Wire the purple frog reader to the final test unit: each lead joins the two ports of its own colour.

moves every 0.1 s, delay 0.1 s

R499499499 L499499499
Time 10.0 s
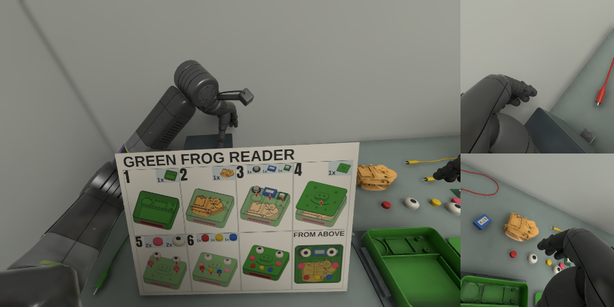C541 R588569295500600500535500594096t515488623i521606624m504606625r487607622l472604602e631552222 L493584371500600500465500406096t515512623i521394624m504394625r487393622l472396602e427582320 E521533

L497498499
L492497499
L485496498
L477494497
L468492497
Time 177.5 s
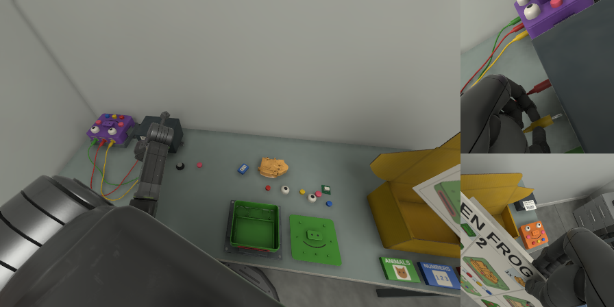C552 R629523254480597489585523548000t516540624i521553625m505551624r488548622l473551608e622517185 L419658373502598519599500489001t518466606i519444608m507455562r490457556l478459551e439629284 E530552

hold
hold
hold
L500500499
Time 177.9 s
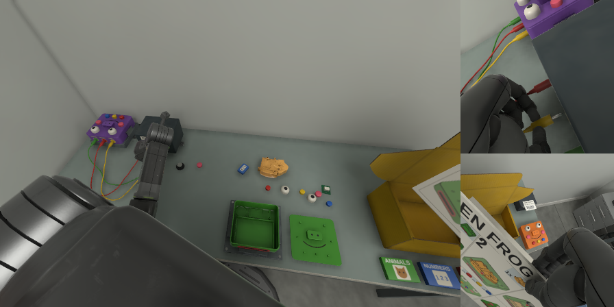C552 R629523254480597489585523548000t516540624i521553625m505551624r488548622l473551608e622517185 L419658373502598519599500489001t518466606i519444608m507455562r490457556l478459551e439629284 E530552

hold
hold
hold
Rt502532483i498478488 L498498501
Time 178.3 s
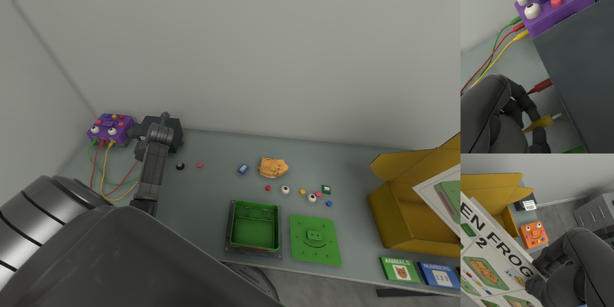C552 R629523254480597489585523548000t516540624i521553625m505551624r488548622l473551608e622517185 L419658373502598519599500489001t518466606i519444608m507455562r490457556l478459551e439629284 E530552

L497497501
hold
hold
L500499504
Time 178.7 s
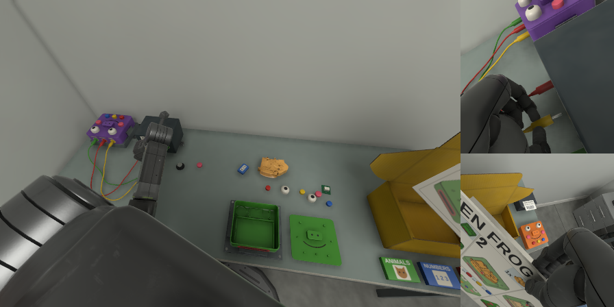C552 R629523254480597489585523548000t516540624i521553625m505551624r488548622l473551608e622517185 L418657373503598519599500489001t518466606i519444608m507455562r490457556l478459551e438629284 E530552

L501499507
L501499510
L501500509
hold
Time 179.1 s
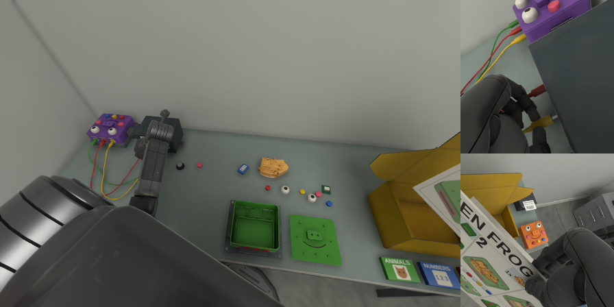C552 R629523254480597489585523548000t516540624i521553625m505551624r488548622l473551608e622517185 L419657375503598519599500489001t518466606i519444608m507455562r490457556l478459551e439629286 E530552

hold
Lt502492496i501508496
Lt502490495i502509495
L500500502t502489494i502510494
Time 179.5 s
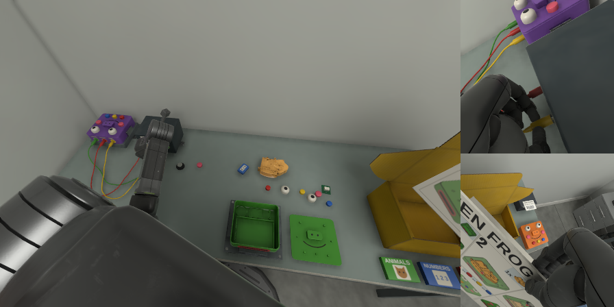C552 R629523254480597489585522548000t516540624i521553625m505551624r488548622l473551608e622517185 L419657376502598519599500489001t518465606i519444608m507455562r490457556l478459551e439629287 E530552

L500500504t503483490i503516489m500501501
L500500506t504476484i504522482
L501499508i505522483
L502499509t504475484
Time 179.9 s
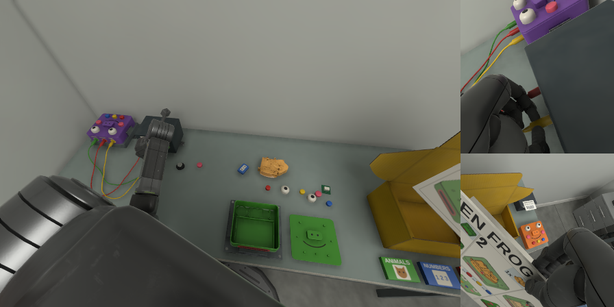C552 R629523254480597489585522548000t516540624i521553625m505551624r488548622l473551608e622517185 L419657377502598519599500489000t518464606i519445608m507455563r490457556l478459551e439628288 E530552

L503499510
L503500510
L503499510
L504499512
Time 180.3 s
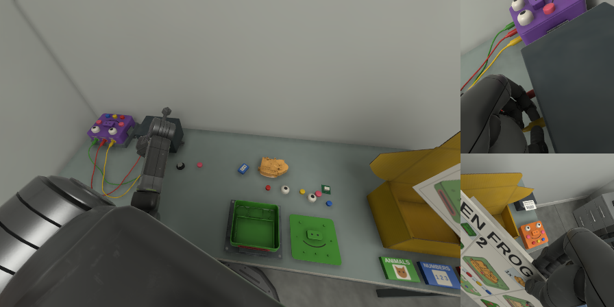C552 R629523254481597489585522548000t516540624i521553625m505551624r488548622l473551608e622518186 L419657379502598519599500490000t516464606i519444608m507456563r490457556l478459551e440628290 E530552

L505499513
L506499514i506523482m500499499
L505499513
hold
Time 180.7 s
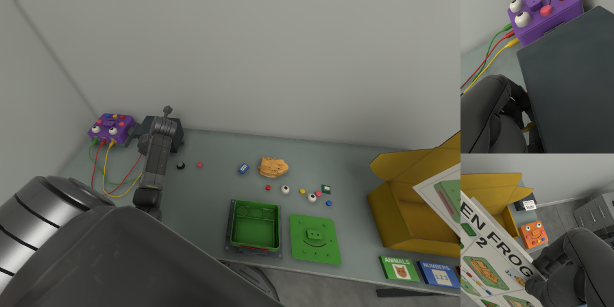C552 R629523254480597489585522548000t516540624i521553625m505551624r488548622l473551608e622517186 L420657381502598519599500490000t515463605i519444608m507455563r490457556l478459551e441628292 E530552

L504499509
hold
hold
hold
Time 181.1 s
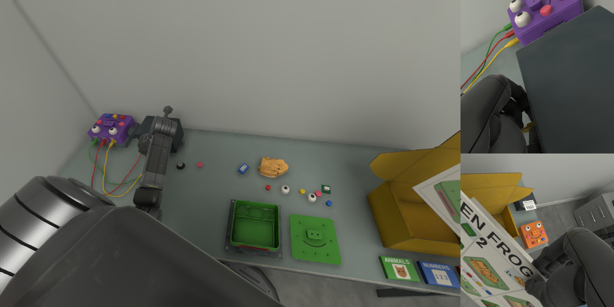C552 R629523254480597489585522548000t516540624i521553625m505551624r488548622l473551608e622517186 L420657381502598519600500490000t514463605i519444608m507455562r490457556l478459551e441628293 E530552

L502499506
Rt500532483i498478489 L501499503
L499499501
L499500499
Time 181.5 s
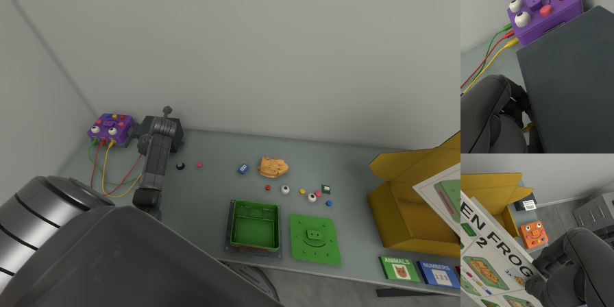C552 R629523254480597489585523548000t516540624i521553625m505551624r488548622l473551608e622517186 L420657380502598520599500490000t515463606i519444608m507455562r490457556l478459551e441628291 E530552

L499500499
L499500499500500500500
L499500500
Lt504480487i505520485r500499499
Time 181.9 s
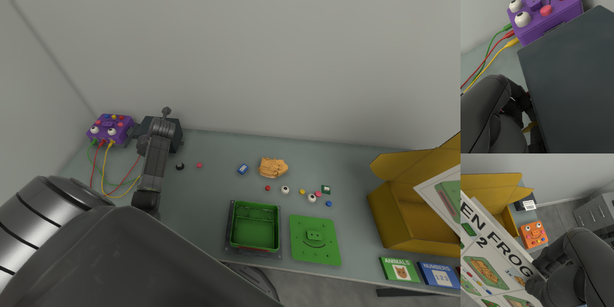C552 R629523254480597489585523548000t516541624i521553625m505551624r488548622l473551608e622518185 L419657379502598520599500489000t516464606i519444608m507455562r490457556l478459551e440628289 E530552

Lt503484490i504517489m500500499r500499498l500499499
Lt502488493i503513492
Lt502489494i502512493r500500499
Lt502488494
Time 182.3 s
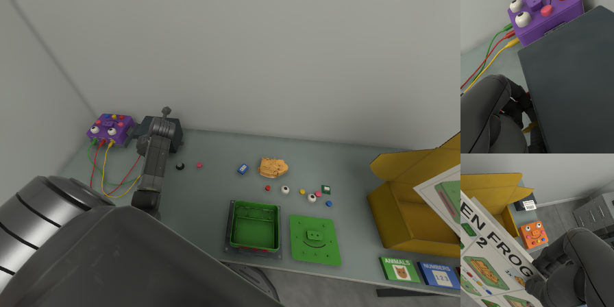C552 R629523254480597489585523548000t516541624i521553625m505551624r488548622l473551608e621518185 L419657379502598520599500490000t516464606i519445608m507455562r490456555l478458550e440628289 E530552

Lt502485492i502514491m500500501r500500501
Lt503482489i501517488l500501501
L499500500t503479487i502519486
L499500499t504477485i504521484
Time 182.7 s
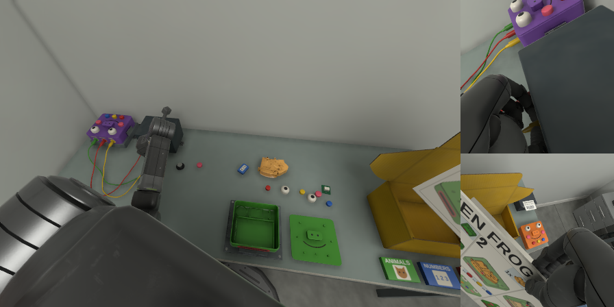C552 R629523254480597489585523548000t516541624i521553625m505551624r488548622l473551608e622518185 L419657379502598520599500490000t516464606i519445608m507455562r490457556l478458550e440628289 E530552

Lt505475483i506523482l501500500
hold
hold
L499500500t502487493i503513492
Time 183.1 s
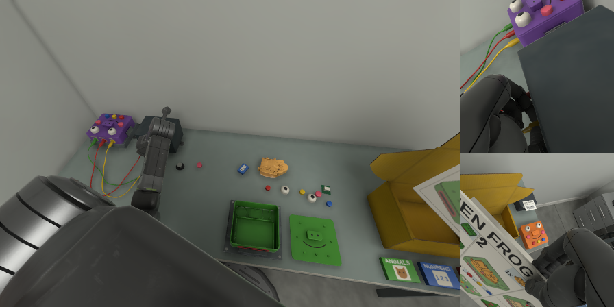C552 R629523254480597489585523548000t516541624i521553625m505551624r488548622l473551608e621517185 L419657379502598520599500489000t516464606i519445608m507455562r490456556l478458551e440628289 E530552

Lt500501500i500501500l499500500
Li500499500
Lt500501500i500499500
Lt500502499i500498499l501500500
L499500501t500503499i500498499l501500500
Lt500506500i499492499m500501504r500502503l500500502
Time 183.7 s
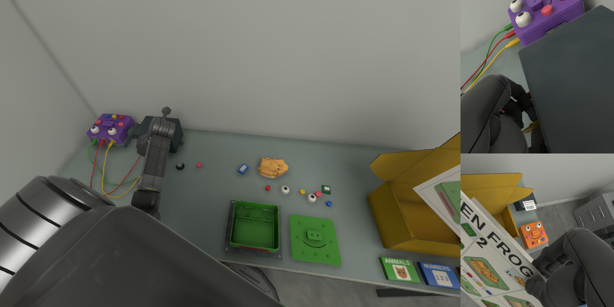C552 R629523254480597489585523548000t516541624i521553625m505551624r488548622l473551608e621517185 L419657379502598520599500489003t516466606i518443609m507455562r490456556l477458551e440628289 E530552

Lt501506501i499494500m500501506r500501503l501502505
L500498500t501504501m500500506r500502506l501503505
L501496500t502503501m500500506r500501504l501501504
L501492499m500501505l500500503
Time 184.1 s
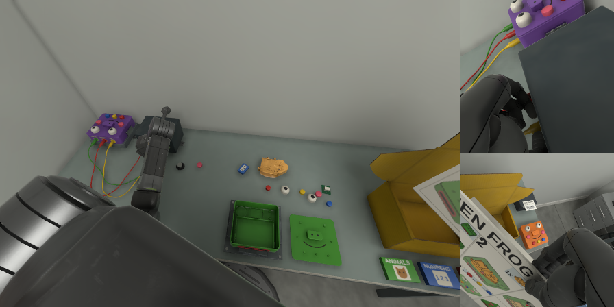C552 R629523254480597489585522548000t516541624i521553625m505551624r488548622l473551608e622517185 L419657379502598520599500489010t516471606i518437608m507456568r490458560l478460555e440628290 E530552

L502486498500501501500t501502501m500501504r500500502l500500503
L504479497500504502500t500499500r500500502e494499500
L510470496500508504500t500497500r500500502e492498499
L518462496500513507500r500500502l501500501e491498500
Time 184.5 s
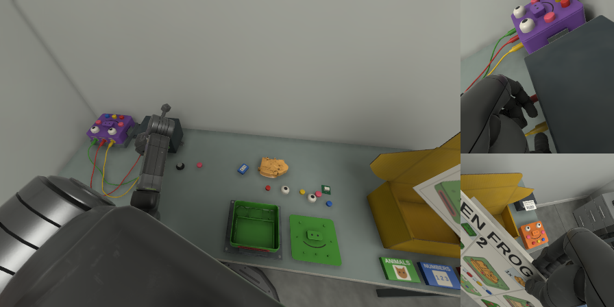C552 R629523254480597489585523548000t516541624i521553625m505551624r488548622l473551608e621517185 L420652378502598520599501488012t518473607i518436608m507457573r490459563l478461559e439628289 E530552

L527456497500518510500e491498501
L535454498501523512500m500500501r500501501e490497503
L544455498502526513500r500501501e490496504
L550459498503528514500
